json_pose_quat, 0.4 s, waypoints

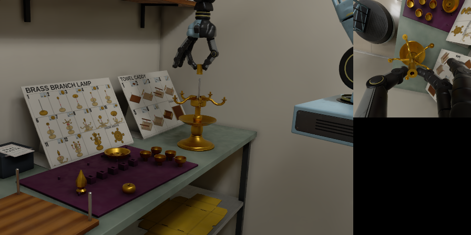R 694 12 347, -1 0 -100, 91 40 -1, 17, tips 0 -21 175, 30 95 176, 0 20 178, -30 95 177. Camera -275 1194 476, 66 -72 -23, -73 -68 5
{"arm": {"position": [0.694, 0.012, 0.347], "rotation": [0.005, -0.546, -0.838, 0.001], "gripper": 0.017, "thumb": [0.000, -0.021, 0.175], "index": [0.030, 0.095, 0.176], "middle": [0.000, 0.020, 0.178], "ring": [-0.030, 0.095, 0.177]}}

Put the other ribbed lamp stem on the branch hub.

{"arm": {"position": [0.700, 0.000, 0.340], "rotation": [0.005, -0.549, -0.836, 0.005], "gripper": 0.003, "thumb": [0.000, -0.003, 0.168], "index": [0.030, 0.094, 0.176], "middle": [0.000, -0.009, 0.165], "ring": [-0.030, 0.096, 0.176]}}
